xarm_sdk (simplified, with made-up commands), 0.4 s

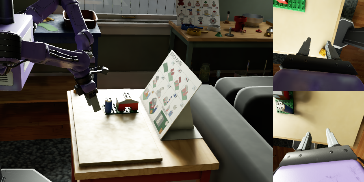R 426 -224 144, 31 14 -94, 41 -91 0, 50. L 378 129 97, 5 -31 -95, -99 -12 -1, 52. Base. Camera 444 -1608 837, 10 91 -41, 99 -8 7
right.set_servo_cartesian([426.2, -223.8, 144.0, -179.9, -19.7, 24.1])
right.set_gripper_position(455)
left.set_servo_cartesian([377.7, 128.8, 97.5, -179.2, -18.2, -83.1])
left.set_gripper_position(467)
base.move(0.0, 0.0, 0.0)

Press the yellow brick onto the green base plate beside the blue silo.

right.set_servo_cartesian([426.1, -223.9, 143.9, -180.0, -19.7, 24.1])
left.set_servo_cartesian([336.5, 183.2, 65.3, -179.6, -17.7, -104.3])
